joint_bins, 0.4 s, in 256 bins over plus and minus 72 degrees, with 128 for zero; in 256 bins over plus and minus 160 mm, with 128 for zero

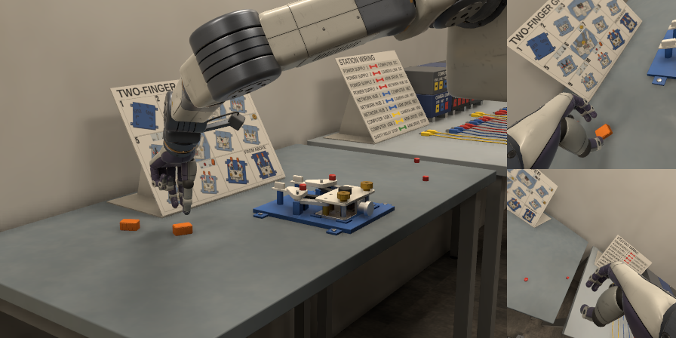R joints 65 124 -63 125 102 -49 5, 340 -500 1130, 0 0 -100, 100 0 0, 33, tips 15 23 124, 24 71 125, 7 70 125, -10 40 66, -21 39 60. L joints 54 67 -78 96 66 -34 12, 548 336 861, -1 0 -100, -91 41 0, 36, tips 15 -21 125, 24 -72 126, 7 -72 126, -10 -40 66, -22 -39 59. Torso joints 757. Base. Camera -419 1133 1233, 68 -70 -24, -72 -69 -2

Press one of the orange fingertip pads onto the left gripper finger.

128 128 128 128 128 128 128 87 128 128 128 128 128 128 128 128 128 128 128 128 128 128 128 129 128 126 126 130 130 126 95 128 128 128 128 128 128 128 128 128 128 128 128 128 128 128 128 128 128 128
